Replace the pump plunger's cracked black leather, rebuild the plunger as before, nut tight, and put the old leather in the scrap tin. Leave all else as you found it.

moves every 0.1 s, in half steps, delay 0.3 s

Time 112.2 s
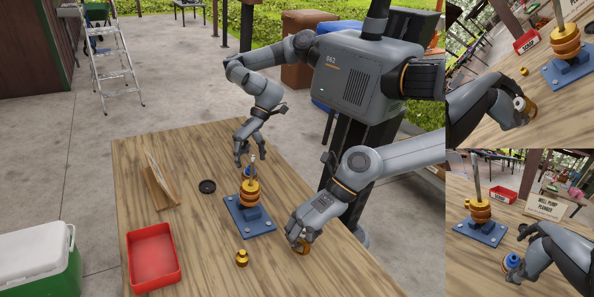C535 R521639428516594470406505465047t517503624i527589625m506544575r487541566e512599538 L549640357500600501587499549038t516480623i526425625m506426624r486458556e652551362

R502556501e513528506 Li501511498m499514495
R501560502e513526506 Li501512498m499514495
R499548502t500503500i500495500 Li501512498m499514496
R500530500t500503500i500495500 Lt503474493i501512498m499514496
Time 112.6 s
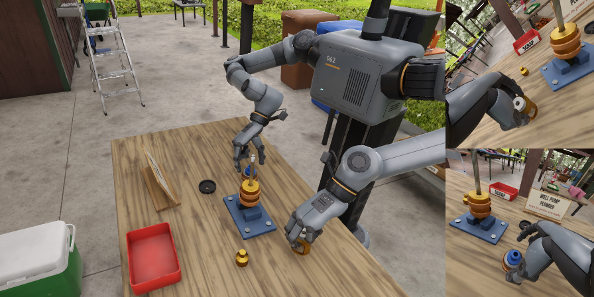C535 R522647428516594471406505465043t517505624i527585625m506544575r487541566e514603538 L549640357500600501587499549038t516480623i526425625m506426624r486458556e652551362

Ri500495500 Li501512498m499514496
R500502500t500502500i500499500 Li501512498m499514495
Rt500502500 Lt503475493i501511498m499514495
Rt500503500 Li501511498m499514495
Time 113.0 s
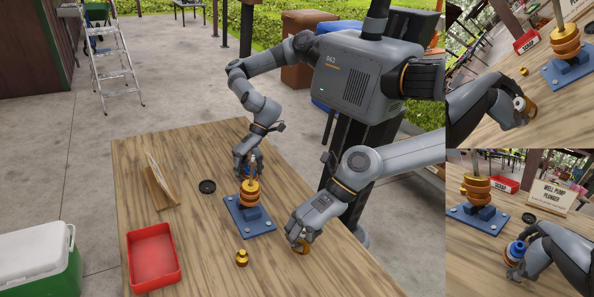C535 R521654428515594470406504465038t517509624i527581625m506544575r487541566e515606539 L549640357500600501587499549038t516480623i526425625m506426624r486458556e652551362

Rt500503500 Li501511498m499514496
Rt500504500 Li501512498m499514496
Rt500507499i499491499m500500499r500500499 Lt502474493i501512498m499514496
Rt501518498i499480497m500500497r500500497 Li501512498m499514495
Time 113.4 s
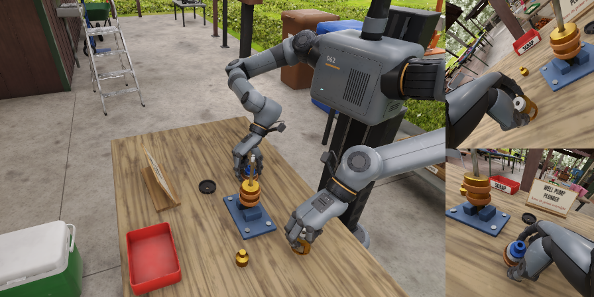C535 R521654428515594470406504465036t517510624i527581625m506544575r487541566e515606539 L549640357500600501587499549038t516480623i526425625m506426624r486458556e652551362

Rt502528495i498470493 Lt502475493i501512498m499514495
Ri498472493m500500497r500500497 Li501511498m499514495
R501502502t503530494i498471492m500500497r500500497 Li501511498m499514496
Rt503531493m500500497 Li501511498m499514496
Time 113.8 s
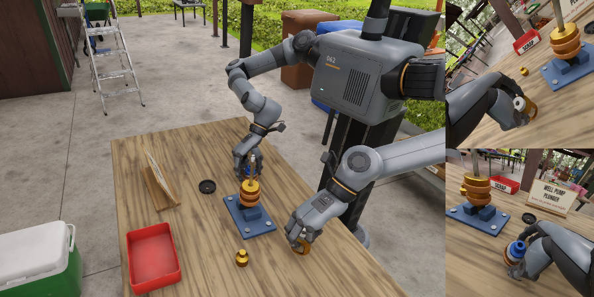C535 R521654428515594470406504465032t516513623i526578625m506544573r487541564e515606539 L549640357500600501587499549038t516480623i526425625m506426624r486458556e652551362

Rt503530494m500500497r500500497 Li501512498m499514495
Li501512498m499514495
R499496502m500500497r500500497 Li501511498m499514496
R499482502 Li501511498m499514496
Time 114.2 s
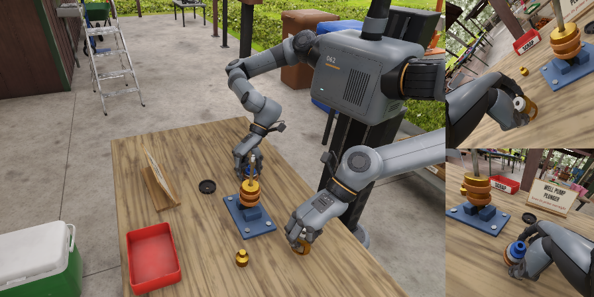C535 R522654428516594470406505465031t516513623i526576625m506544569r487541561e515606539 L549640357500600501587499549038t516480623i526425625m506426624r486458556e652551362

R499458498 Li501511498m499514496
R500428492t507531494m500500497r500501498 Li501511498m499514495
R499410487500502500500 Li501511498m499514496
R499402481 Lt503476494i501511498m499514496
